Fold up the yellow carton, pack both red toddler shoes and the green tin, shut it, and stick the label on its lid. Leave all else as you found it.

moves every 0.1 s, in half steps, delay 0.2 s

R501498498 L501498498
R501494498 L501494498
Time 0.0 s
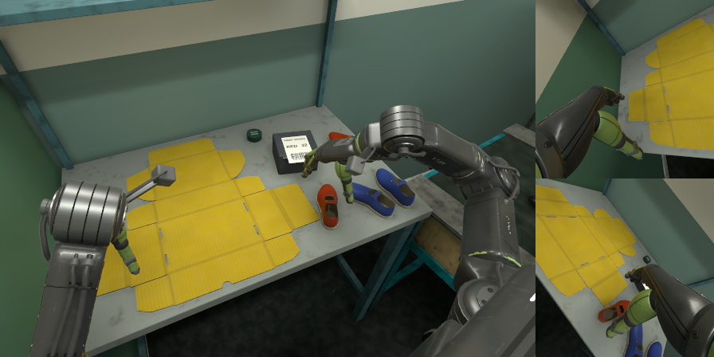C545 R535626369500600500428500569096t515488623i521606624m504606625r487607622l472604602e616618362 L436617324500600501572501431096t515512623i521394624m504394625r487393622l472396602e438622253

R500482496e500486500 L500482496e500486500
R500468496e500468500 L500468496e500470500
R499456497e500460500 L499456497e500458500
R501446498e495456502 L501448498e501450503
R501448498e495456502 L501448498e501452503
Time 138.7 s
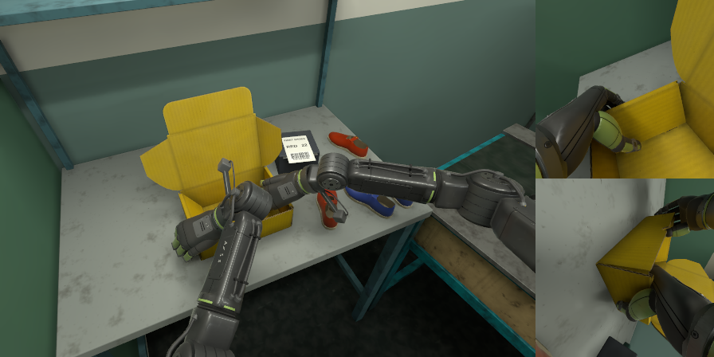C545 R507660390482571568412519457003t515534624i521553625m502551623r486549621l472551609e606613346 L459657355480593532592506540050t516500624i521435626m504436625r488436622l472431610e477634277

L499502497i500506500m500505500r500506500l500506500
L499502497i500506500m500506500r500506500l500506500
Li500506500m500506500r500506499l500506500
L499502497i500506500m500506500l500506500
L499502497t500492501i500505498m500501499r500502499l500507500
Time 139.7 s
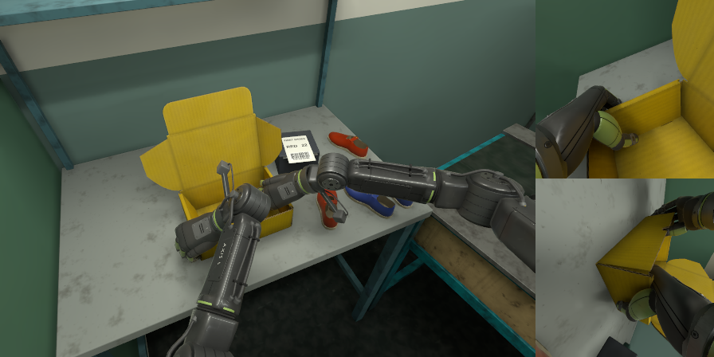C545 R507660390482571568412519457003t515534624i521553625m503551623r486549621l472551609e606613346 L458658355480593532592507540021t515485625i520449624m504449623r488449621l472449610e477634276

Rt501537481 Li497524489m501513496
Lt502479493i498517492m501509496r500502499
L507498503t501493499i499504498m501501498r500500501l500499500
Lt499500500i500494501m500496499r500498501l500498500
L507498503t500502500i500492501m499495500r500496500l500496500
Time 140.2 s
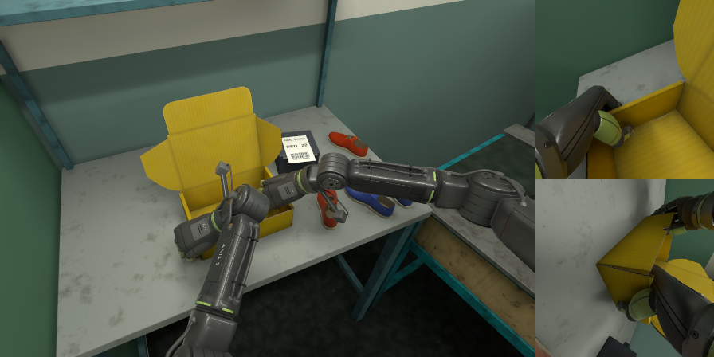C545 R507660390482571568412519457003t514534624i521553625m502551623r486549621l472551609e606613346 L457658354479593531591507540003t516473623i521454624m504454624r488453619l472451610e476634276

Lt500505499i500491500m499492500r499492501l500494500
Lt500517500i501473500m499477500r499476501l500474500
Lt500515501i500480500m499468500r500470501l500472500
Lt500508501i500481500m500479501r501480500
Lm500490501r501490500l501490499
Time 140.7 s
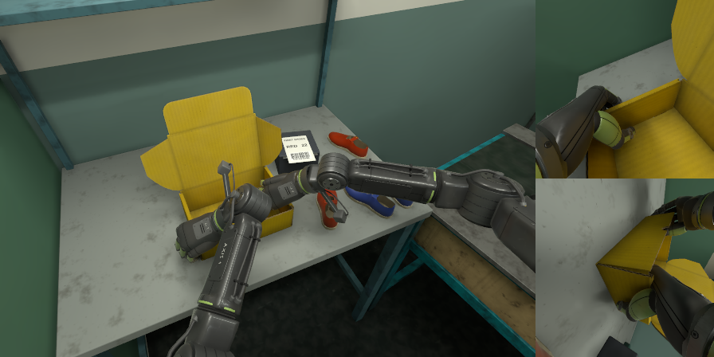C545 R507660390482571568412519457003t514534624i521553625m502551623r486549621l472551609e606613346 L458659355480593532592507539022t516478623i521440625m504442624r487442621l472441610e477634276

Lt500498500i500495500m500500501
hold
hold
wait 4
L497498497
hold
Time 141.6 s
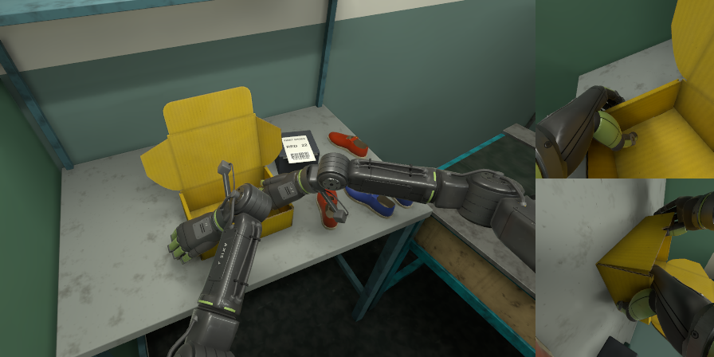C545 R507660390482571568412519457003t514534624i521553625m502551623r486549621l472551609e606613346 L458658355480593532592507540050t515486624i521421625m504421625r488421622l472418609e477634276

hold
L500498500502502501500
Ri498480490r503492496 L500488511507504503500
L498478521516508504500
L493478523523518502500
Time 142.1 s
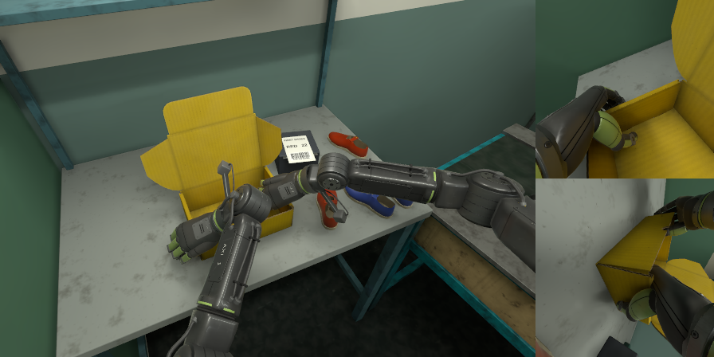C545 R507660390482571568412519457003t514534624i521553625m502551623r486549621l472551609e606613346 L458658355479592533592507539050t515486624i521421625m504421625r488421622l472418609e477634276

L486486520525526501500
L483488521526528499500
L483490521526528499500e465512463
L483490521526528499500e464510460
L483490521526528499500e468508460
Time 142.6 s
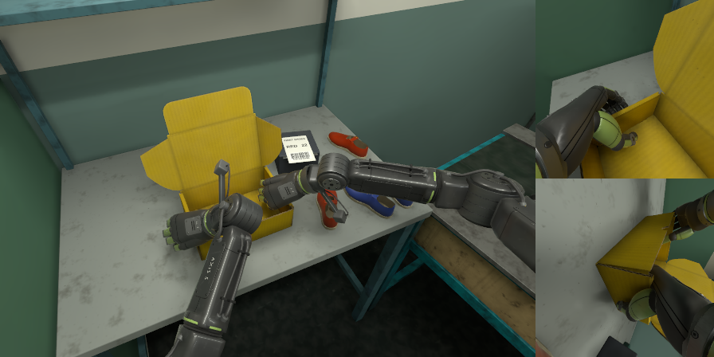C545 R507660390482571568412518457003t514534624i522553625m502551623r488549621l472551609e606613346 L456653363487582555598501521050t515486624i521421625m504421625r488421622l472418609e472637270

L483488521526528499500
L483490521525528501500
L482490523525528501500
L483492521526526499500
L485502516520520499500
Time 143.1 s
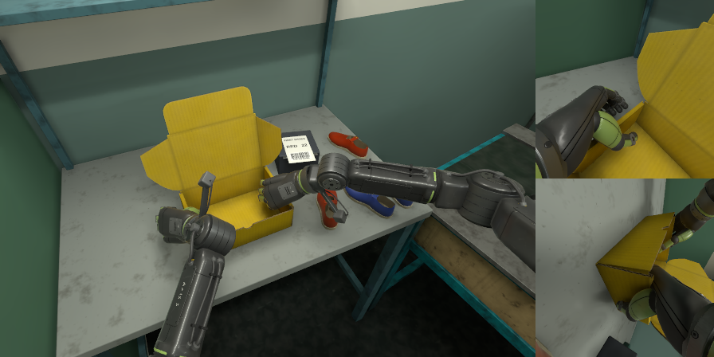C545 R507660390482571568412518457003t514534624i522553625m502551623r488549621l472551609e606613346 L452650370505567574600500494050t515486624i521421625m504421625r488421622l472418609e463639260

L492514510511512500500
L495522507
L495532502502500501500t499499501
L495542502500500500500t497498501
Rm503489493r501493496 L493548502t495496501
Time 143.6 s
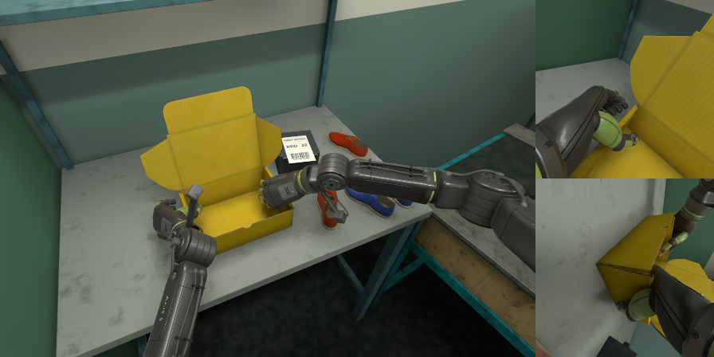C545 R507660390482571568412518457003t514534624i522553625m502551623r488549621l472551609e606613346 L450651374515557581598501481052t518488624i521421625m504421625r488421622l472418609e460640255

L490546498t494495500e502508494
Lt492494500
Lt491494499
Lt491493499
L490536498t490498499i500495500m500495500r500495500l500496500
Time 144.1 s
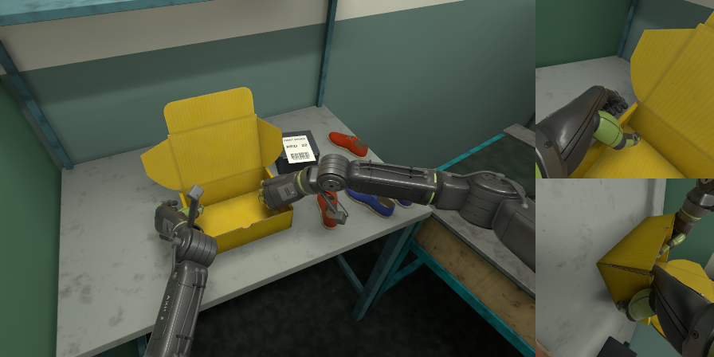C545 R507660389482571568411519458003t514534624i522554625m503551623r488549621l472551609e605613346 L451652374516558580598500480053t520489625i521421625m504421625r488421622l472418609e460640256

Rt502537481i497479489m502489494 L492514493503500503500t490500500
L495486485503502503500t490501500l500496500
L503460471506504502500t492501500
Rm503488493 L510436457e474496467
L515428456503500503500t502502500e476488478
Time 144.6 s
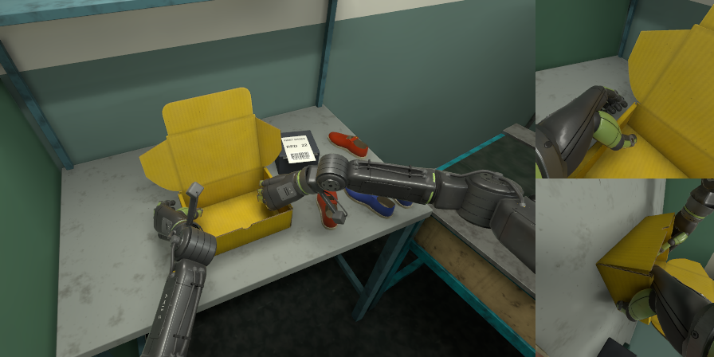C545 R507660389482571568412519457003t514534624i522553625m502551623r488549621l472551609e605613346 L451650373516559579598500480057t510488624i521416625m504416625r488416622l472413609e460639256

Rm502490494 L507424466500494504500t506502500e480480497
Ri497479489m497495498 L480418490495488507500t506502500
Rm497496499 L455414511489482511500t504501500
Rm498494497 L446416522487480512500
Rm500491495 L449428525487480510500
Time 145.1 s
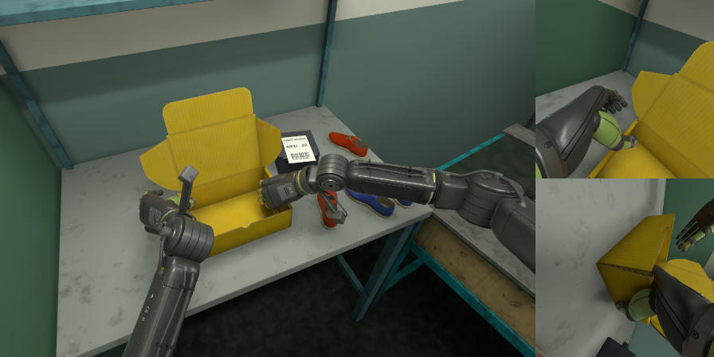C545 R507660390482570569412519457003t515534624i522553625m506552624r488549621l472551609e606613346 L448630365509561579599504486059t514491624i521416625m504416625r488416622l472413610e454635253

L457456539493486508500
L465486553496494505500e512462547
L474506561499498502500e518468543
L486512559
L516510543
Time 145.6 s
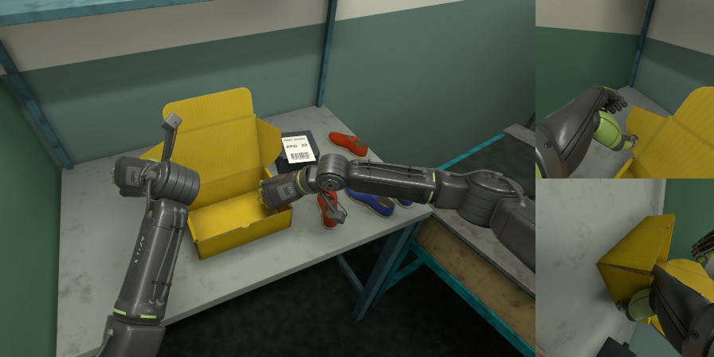C545 R507660389482571568412519457003t515534624i521554625m505552623r488549621l472551609e606613346 L435619376495567574599510497060t515491624i521416625m504416625r488416622l472413609e455622269

L543500521
L551490485
L546484458
L552484454
L563486464e502512494
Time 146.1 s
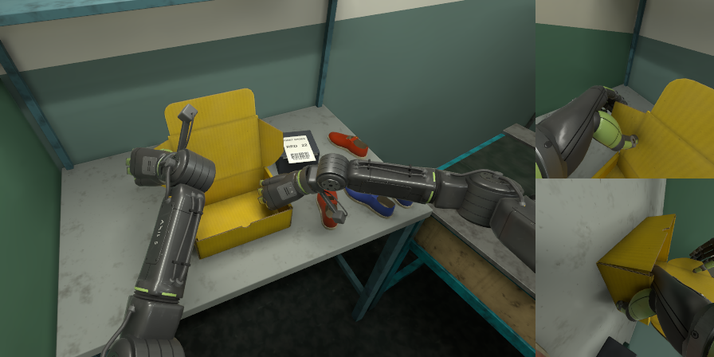C545 R507660390482571568412519457003t515534624i521554625m505552623r488549621l472551609e606613346 L442619381494567574599511498060t515491624i521416625m504416625r488413622l472413610e460620275

L574488481r500505500
L577492500r500506500
L574498518r500506500
L566502530
L545504528m501501500r499500500
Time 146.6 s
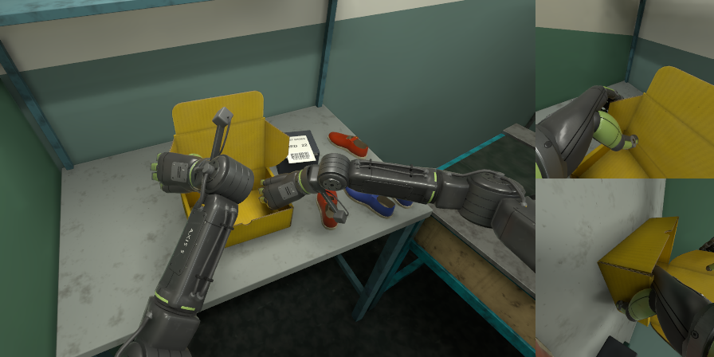C545 R508660390481571568412518457003t515534624i521554625m505551623r488548620l472551609e606613346 L459616375494566575599511498062t515491624i521413625m504414625r488415622l472413610e462624275

L521502512i500507501r500498500
L495496479i500508501e484502487
L476492452i500509501e463508468
L473488449499504502500i500507500
L481488460497506507500i500505500
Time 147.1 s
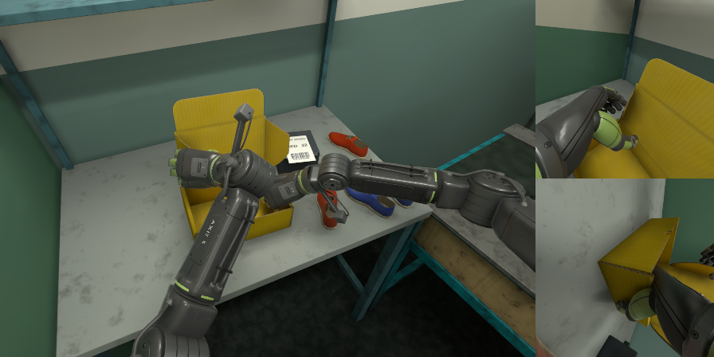C545 R508660390482571568411518457003t515534624i521554625m505551623r488548620l472551609e606613346 L465615376494566574599511498061t515491624i521414626m504416625r487416622l472413610e467623279

L491488479496508511500
L495490496494510515500
L497490501496512516500i500501500
L496490500495512518500i501500500
L495490502495512518500i501499500
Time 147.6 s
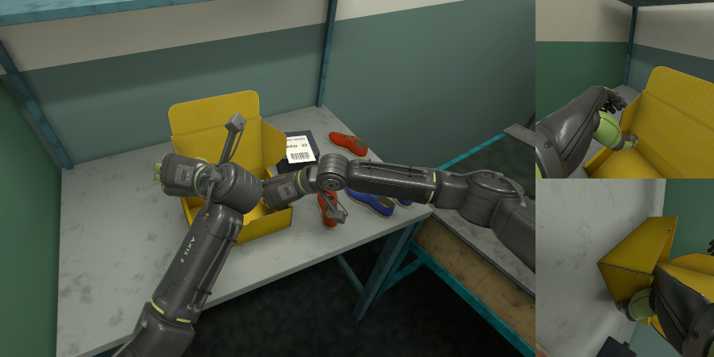C545 R507660390482571568412519457003t515534624i521554625m505552623r488548620l472551609e606613346 L461613369493568573598520491058t515491624i521419626m504416625r488415622l472413610e460624272

L496490505496512516500i501498499
L498490506496512516500
L498492506495512518500i500498500
L497490507494514521500i499498500m499500500
L495488509492518527500
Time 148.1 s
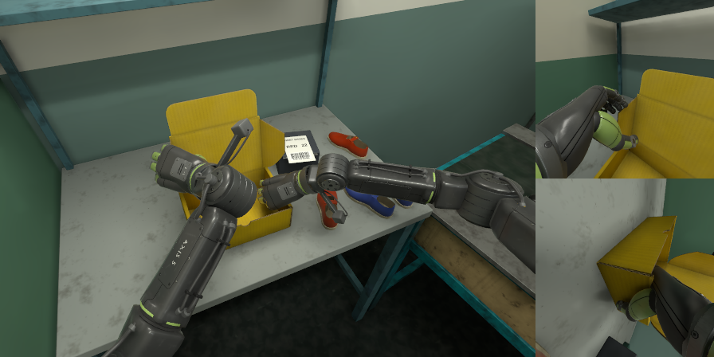C545 R507660390482571568412519457003t515534624i521554625m505552623r488549620l472551609e606613346 L460611371490570571591534479059t515491624i522417625m504415625r488415622l472413610e456622270

L494486510491520529500e476476489
L494484510491522529500
L495486509491522529500
L496488509491520529500
L497488507493518523500
